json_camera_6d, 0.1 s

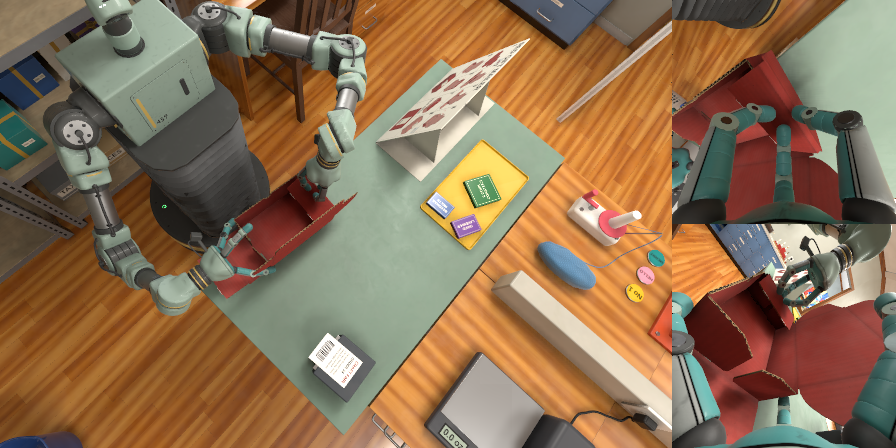R -216 37 983, 74 -58 33, 64 48 -60, 142, tips 0 -101 134, 87 50 134, -87 50 134. L -59 -96 1051, -25 41 87, 73 -51 45, 20, tips 0 19 144, 15 -11 145, -13 -8 144. Base. Camera 1919, 10 -29 -95
{"right": {"position": [-0.216, 0.037, 0.983], "rotation": [-0.196, -0.659, -0.726, 0.638, 0.477, -0.605], "gripper": 0.142, "thumb": [0.000, -0.101, 0.134], "index": [0.087, 0.050, 0.134], "middle": [-0.087, 0.050, 0.134]}, "left": {"position": [-0.059, -0.096, 1.051], "rotation": [-0.637, -0.752, 0.169, 0.728, -0.514, 0.454], "gripper": 0.020, "thumb": [0.000, 0.019, 0.144], "index": [0.015, -0.011, 0.145], "middle": [-0.013, -0.008, 0.144]}, "base": [0.000, 0.000, 0.000]}

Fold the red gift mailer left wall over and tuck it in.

{"right": {"position": [-0.215, 0.034, 0.983], "rotation": [-0.196, -0.658, -0.727, 0.637, 0.478, -0.605], "gripper": 0.142, "thumb": [0.000, -0.100, 0.134], "index": [0.087, 0.051, 0.135], "middle": [-0.088, 0.050, 0.134]}, "left": {"position": [-0.060, -0.094, 1.057], "rotation": [-0.636, -0.753, 0.166, 0.728, -0.515, 0.453], "gripper": 0.016, "thumb": [0.000, 0.018, 0.145], "index": [0.014, -0.008, 0.144], "middle": [-0.013, -0.008, 0.143]}, "base": [0.000, 0.000, 0.000]}
